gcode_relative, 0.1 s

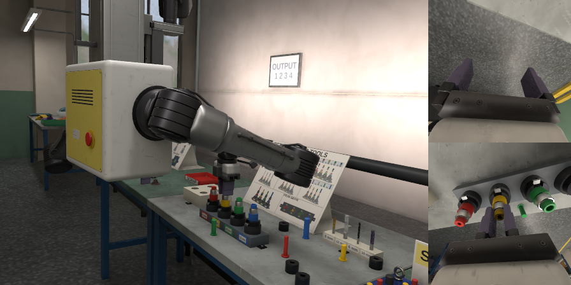R 416 23 124, 1 0 -100, -17 -99 0, 18. L 257 369 118, 0 0 -100, 0 -100 0, 94. Base. Camera -395 -918 458, 62 78 -13, 78 -62 4

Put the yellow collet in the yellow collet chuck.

T1 G91 G1 X0.0 Y0.0 Z0.0 A0.0 B0.0 C0.0 S33.8
